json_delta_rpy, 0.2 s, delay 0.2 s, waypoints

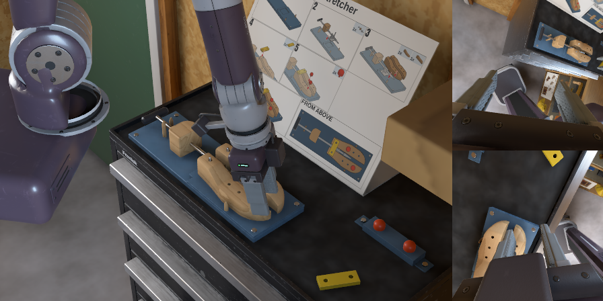R 141 -473 93, 0 -19 -98, -99 13 -2, 43. L 335 12 324, 11 -42 -90, -54 -79 30, 94. Base. Camera -737 -585 917, 76 15 -63, 19 -98 -1

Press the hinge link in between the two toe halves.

{"right": {"position": {"x": -58.2, "y": -64.0, "z": -10.0}, "rotation": {"roll": -5.8, "pitch": 0.9, "yaw": 16.7}, "grip": 0.49}, "left": {"position": {"x": 0.1, "y": -0.2, "z": -0.1}, "rotation": {"roll": 0.0, "pitch": -0.1, "yaw": 0.0}}}
